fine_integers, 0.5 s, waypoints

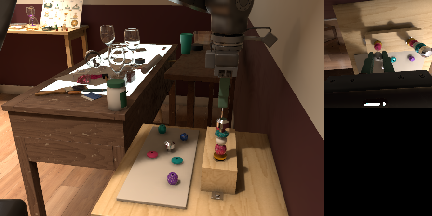R 598 264 949, 0 0 -100, -23 -97 0, 20. Camera 435 -389 1204, 3 92 -38, 100 -3 0
59794,26366,94904,31189,-3581,6,1962

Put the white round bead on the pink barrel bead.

59823,26404,94373,31196,-3569,-6,1017
